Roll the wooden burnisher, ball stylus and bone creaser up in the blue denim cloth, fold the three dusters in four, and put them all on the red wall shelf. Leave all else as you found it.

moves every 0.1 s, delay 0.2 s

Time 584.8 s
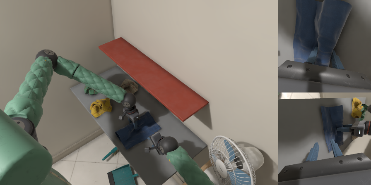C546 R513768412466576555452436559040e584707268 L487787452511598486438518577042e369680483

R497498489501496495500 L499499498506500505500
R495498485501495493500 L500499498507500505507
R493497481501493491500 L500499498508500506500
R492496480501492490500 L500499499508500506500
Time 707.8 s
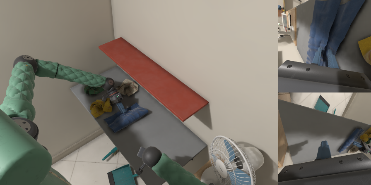C546 R507763388494587548410475534000e589689266 L470785479548565441459576550021e340684476

L495485498511500509509
L496484496513501510500
L496486494513501511509
L499488490513500510500
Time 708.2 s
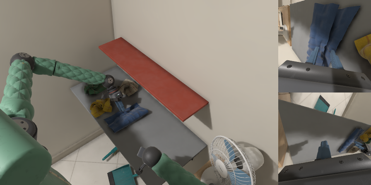C546 R507762388494587548410475534000e589689266 L468781479541575449453566558040e338679475

L501491486513500510508
L503492481514500511500
L504493479514500511509
L505494479513500510500
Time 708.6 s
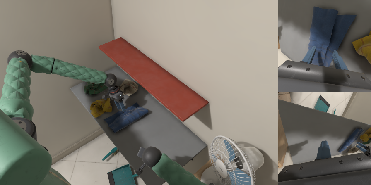C546 R507763388494587548410475534000e589689266 L467776476529589464444546569057e337676475

L505496479513500510506
L505499480512500510500
L504502480512500509500e533501509
L505506481511500508500e532502509
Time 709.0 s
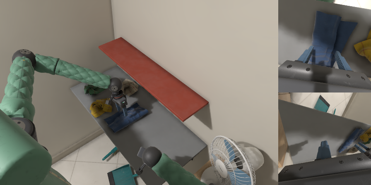C546 R507763388494587548410475534000e589689266 L469775468515597482439523576072e343675477

L505507484509500507500
L503506488505500505500
L501503492503501503503
hold
